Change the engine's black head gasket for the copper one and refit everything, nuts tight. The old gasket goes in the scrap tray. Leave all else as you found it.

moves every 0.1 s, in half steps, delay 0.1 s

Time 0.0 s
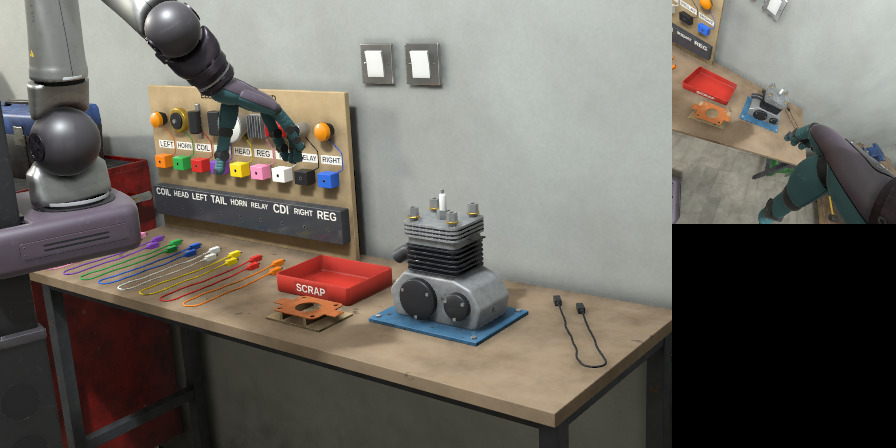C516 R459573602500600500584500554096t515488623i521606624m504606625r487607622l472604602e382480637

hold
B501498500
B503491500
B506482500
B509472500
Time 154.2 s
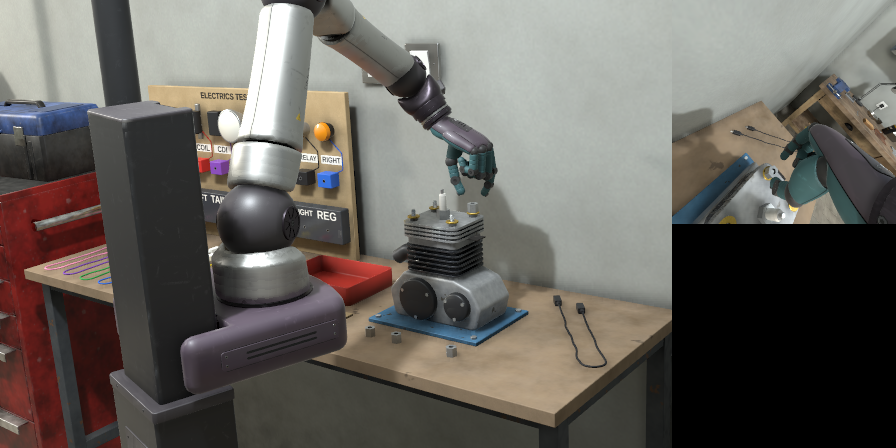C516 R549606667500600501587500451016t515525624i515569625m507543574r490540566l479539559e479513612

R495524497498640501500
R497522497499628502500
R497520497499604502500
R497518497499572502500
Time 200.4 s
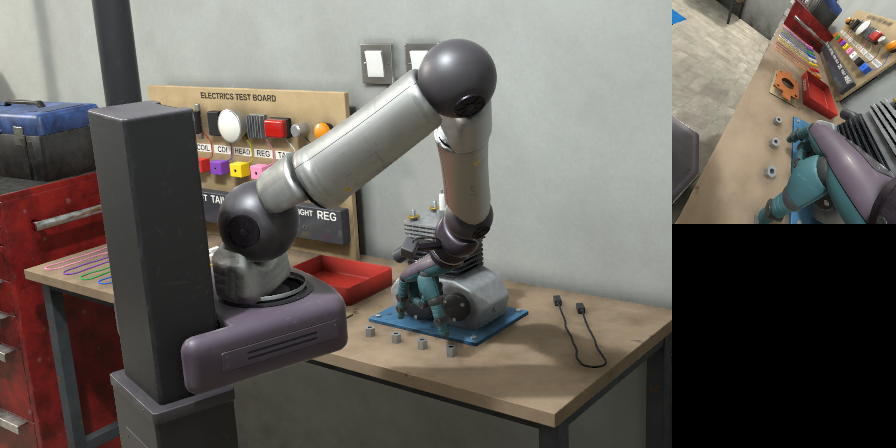C516 R521655633499600500443500582071t515488623i515605624m506543574r491540566l479539559e530542551

R498478499t500511501i500484500
R499454498t500514501
R499416498t500512497i500487487
R499384498t500511492i501487483
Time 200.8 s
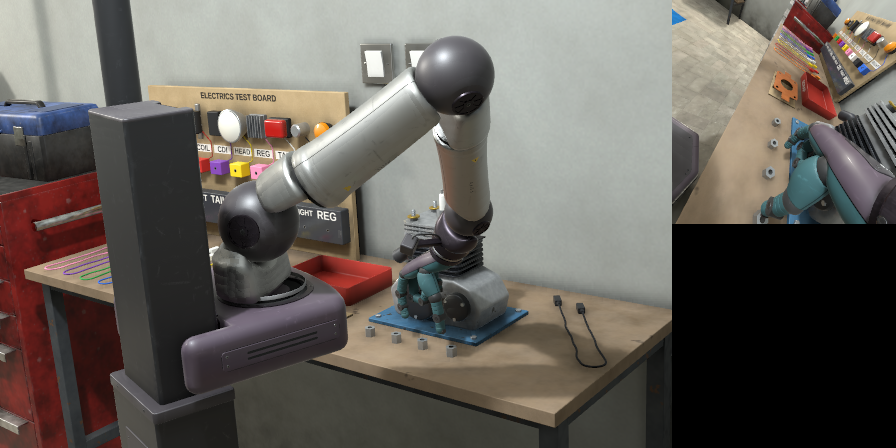C516 R521652633499600500443500582053t515498624i515590624m506543574r491540566l479539559e529540550

R498360499t501513484i501489486
R498348501t501510485i501491494
R501342504t501511490i500497499
R506342509500500500500t500504496i501496500
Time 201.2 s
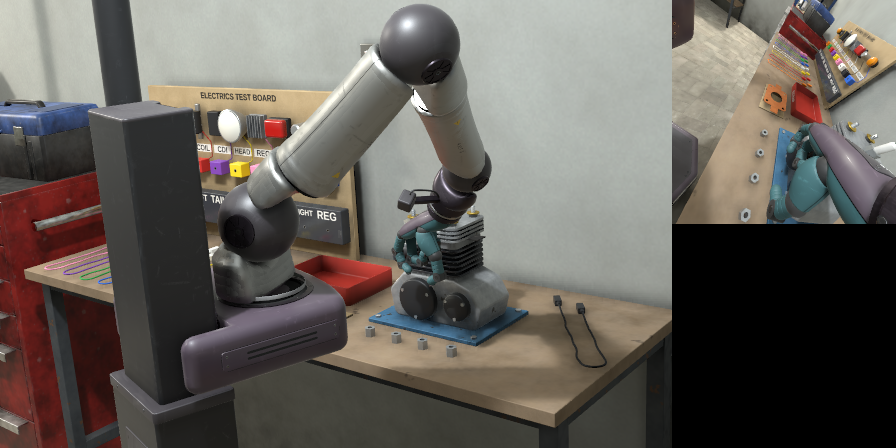C516 R521633633500600500443500582029t516515610i516575608m506543574r491540566l479539559e517528546

R522350527500502500500t500505499i500498500
R539362547500504500500t500501499i501498499m500500499r499500499
R562392577500508500500t500502500i500499500m500501500r499500500
R580424599501512502500t500499500i500498500r500500499
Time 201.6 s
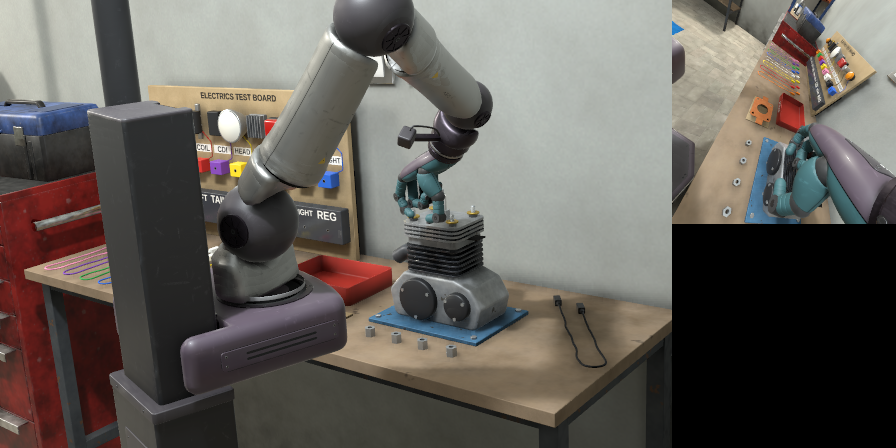C516 R524609636500600500444500583021t516521606i517571608m506543574r490540566l479539559e505519545

R592458612501514502500t500501500i499500500m500500501r500500501
R598482619500516500500i500501500
R594506614500516500500
R583524604499516498500
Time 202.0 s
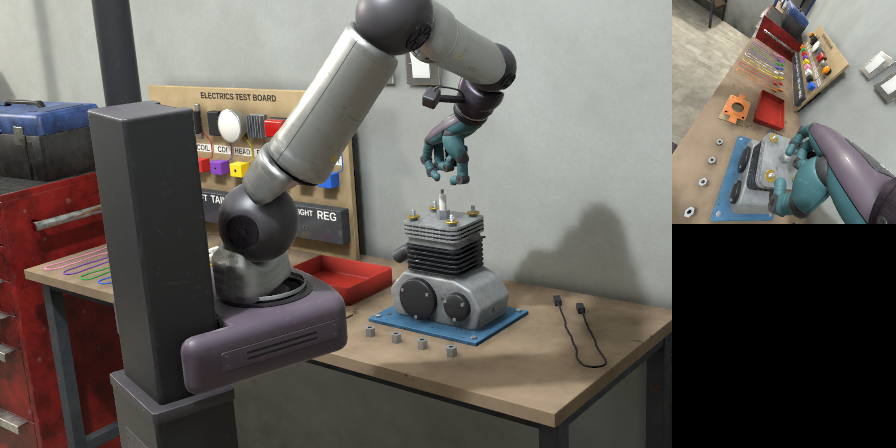C516 R537599653499600500450500586021t516522606i517571608m506544575r490540566l479539559e514522557

R559540573501514498500
R534546543501512498500
R515536517
R505520503
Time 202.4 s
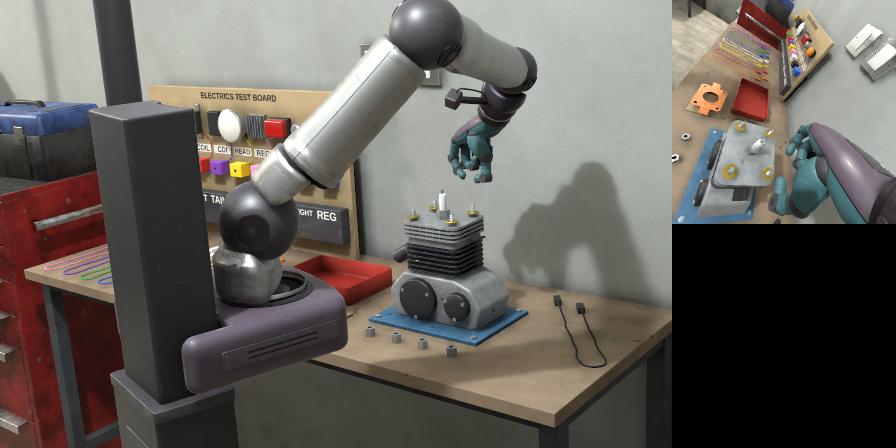C516 R549604667499600499457500590020t516522606i517572608m506543575r490540567l479539559e523528569

hold
hold
R498500499
hold
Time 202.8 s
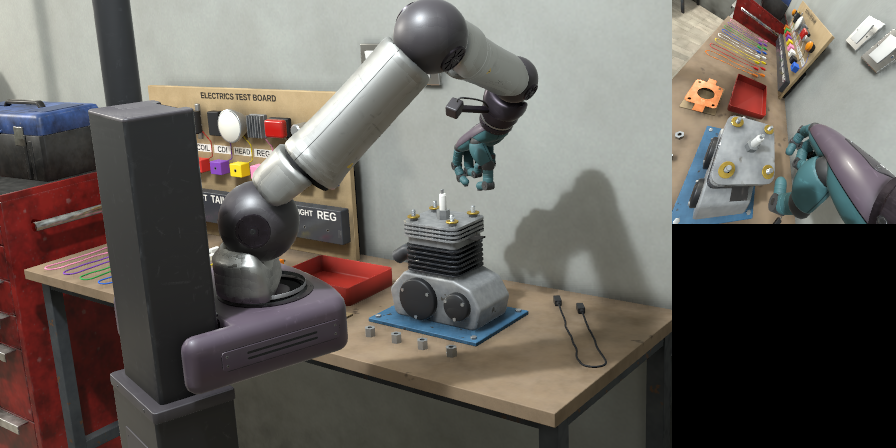C516 R549607667500600500458500591020t516522606i517572608m506543575r490540567l479539559e524529569

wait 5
R499518498
R499538498
R499554498
R498558499
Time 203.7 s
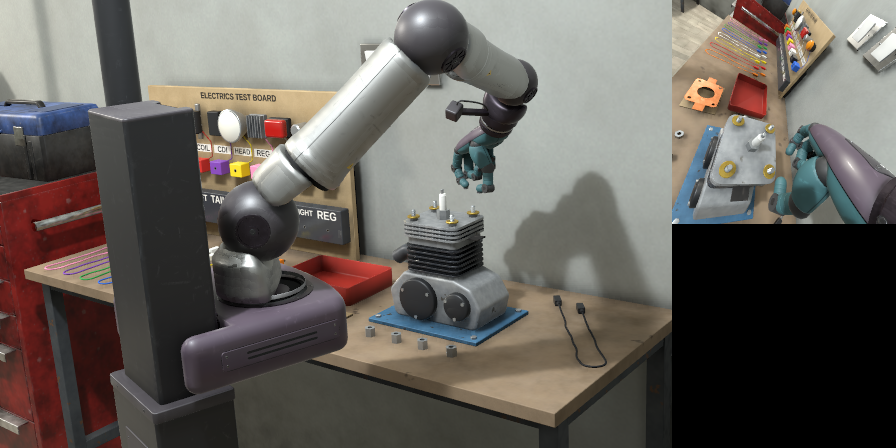C516 R549609667500600500458500591020t516522606i517572608m506543575r490540567l479539559e525530569

R498548499
R497536497t501505500i501495500
R498522499
Ri500495500
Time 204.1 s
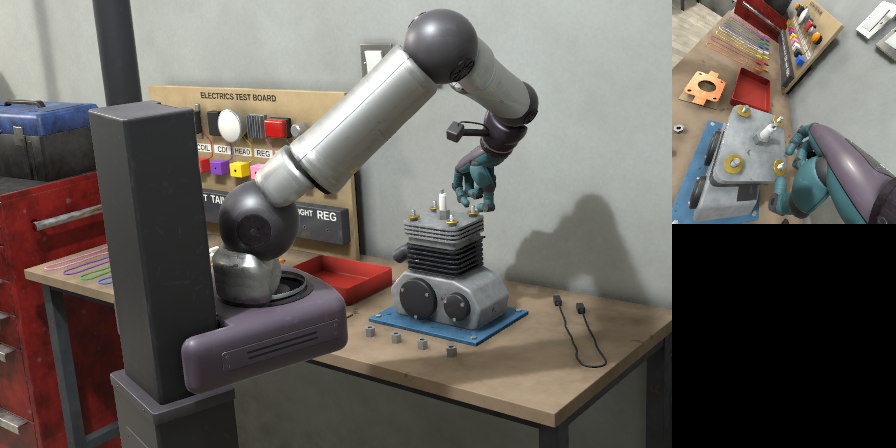C516 R549617667500600500458500591019t517523606i517571608m506543575r490540567l479539559e528533570

Ri500495500
R499498498t500501500i500495500
Rt500502500i501495500
Rt500503500i501495500
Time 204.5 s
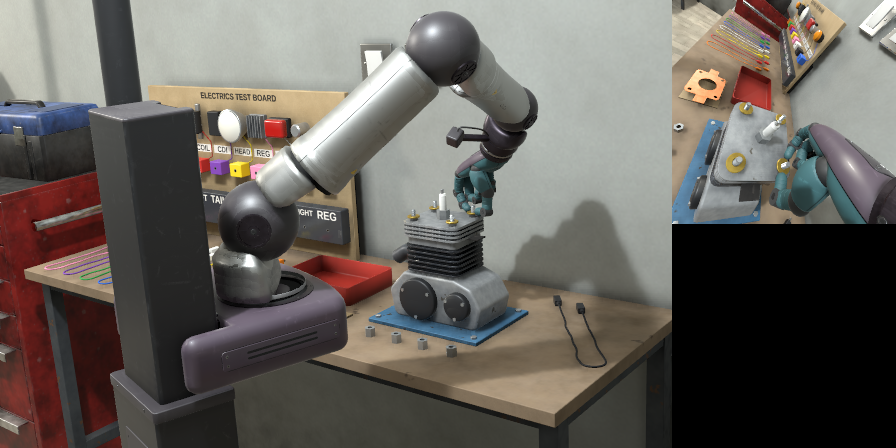C516 R549619667500600500458500591011t517527606i518564608m506543575r490540567l479539559e528534570

Rt500504500i500495500
Rt500504500i499500500
Rt500501499i500498498m500500499r500500499
Rt500503498i501495497m500500497r500500497l500500498
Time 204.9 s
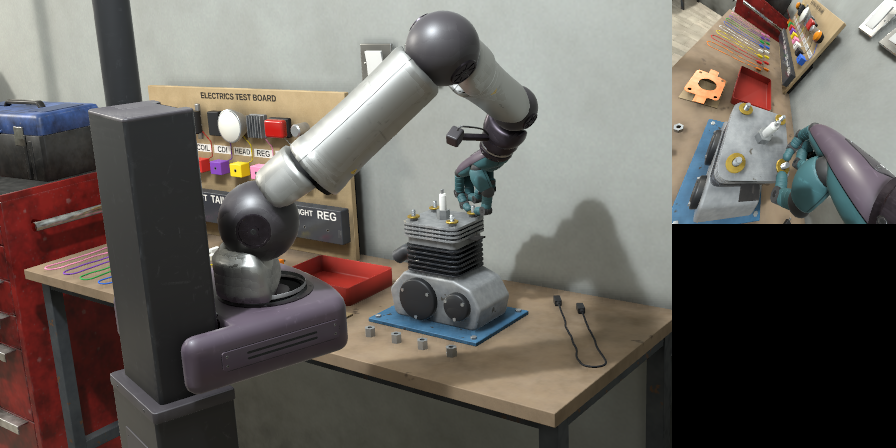C516 R549618667500600500458500591008t517530607i518561609m506543575r490540567l479539559e528534570

Rl501500497
Rm500500497r500500497
Rm500500497r500500497l501501497
Rm500500497r500500497
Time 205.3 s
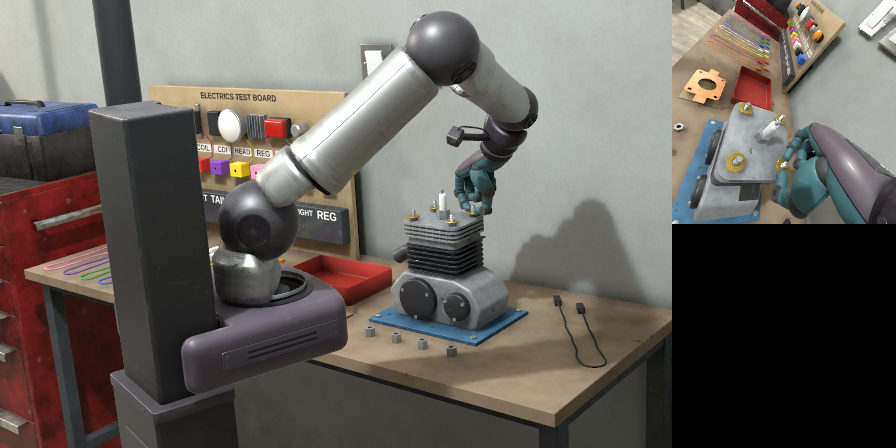C516 R549618667500600500458500591007t517530607i518562608m506543571r490540564l479539557e528534570

Rm500500497r500500497l500500498
Rm500500497r500500497l500500498
hold
Rm500500497r500501498l500501499
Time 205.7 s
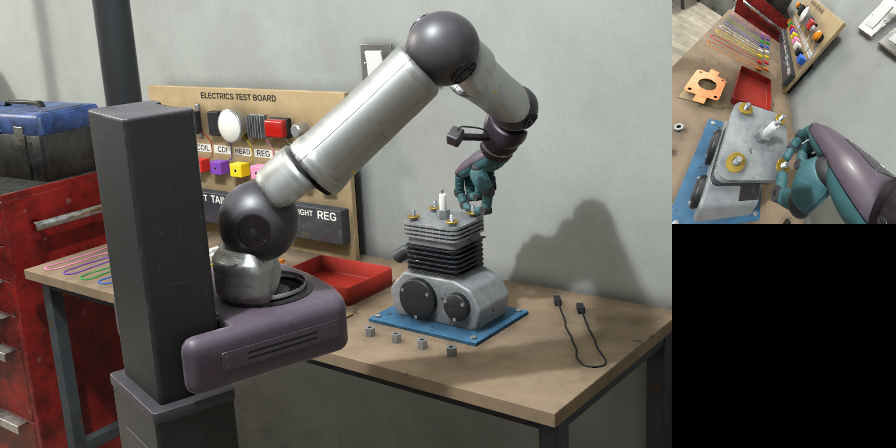C516 R549618667500600500458500591007t517530607i518562608m506543567r490540560l479540554e528534570

R498494499
R498484499
R499472498m500501499r500502499l500501499
R499464498
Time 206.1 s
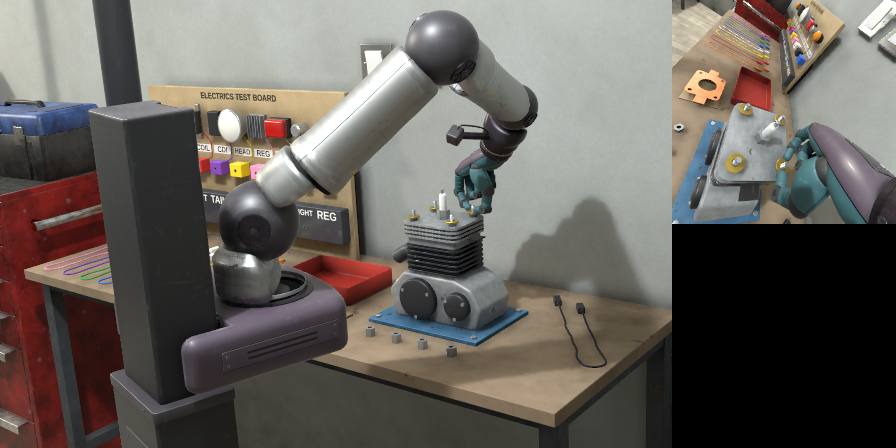C516 R549617667500600500458500591007t517530607i518562608m506543565r490541558l479541553e528534570

R497450495500498500500
R491430488500496500500
R470426466500494500500
R442440430500492500500
